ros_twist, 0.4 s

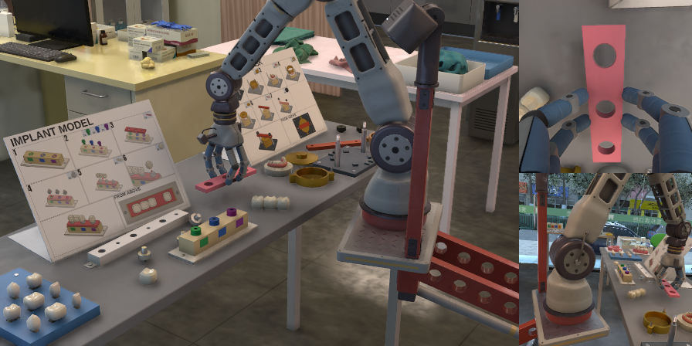R 742 -3 56, 0 0 -100, 90 -43 0, 38, tips 19 -27 146, 18 27 146, -18 27 146, -18 -27 146. Base. Camera 82 1786 826, 28 -88 -37, -95 -30 0

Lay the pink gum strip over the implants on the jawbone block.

twist: {linear: {x: -0.053, y: 0.223, z: 0.035}, angular: {x: -0.01, y: 0.00, z: 0.09}}
gripper: {position: 0.023}
thumb: {thumb_x: 0.000, thumb_y: -0.003, thumb_z: 0.001}
index: {index_x: 0.000, index_y: 0.005, index_z: 0.002}
middle: {middle_x: 0.000, middle_y: 0.005, middle_z: 0.001}
ring: {ring_x: 0.000, ring_y: -0.005, ring_z: 0.001}
cmd_vel: {linear: {x: 0.000, y: 0.000}, angular: {z: 0.000}}
